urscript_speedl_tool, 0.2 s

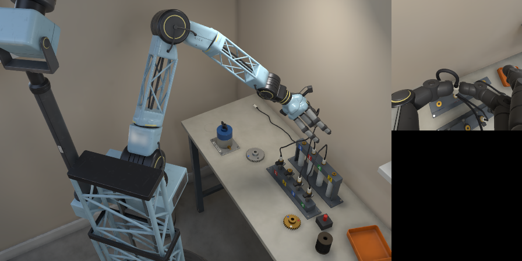R 426 1175 1236, 75 66 -5, -2 -5 -100, 7, tips 0 -17 157, 30 94 176, 0 13 159, -30 94 176. Base. Camera 1523, -5 70 72, 100 7 0

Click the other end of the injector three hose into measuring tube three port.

speedl(in_tool([-0.134, -0.179, 0.157, -0.11, 0.38, 0.02]), a=5)
rq_move(255)
set_thumb([0.000, 0.000, 0.000])
set_index([0.000, 0.000, 0.000])
set_middle([0.000, 0.000, 0.000])
set_ring([0.000, 0.000, 0.000])
set_base([0.000, 0.000, 0.00])
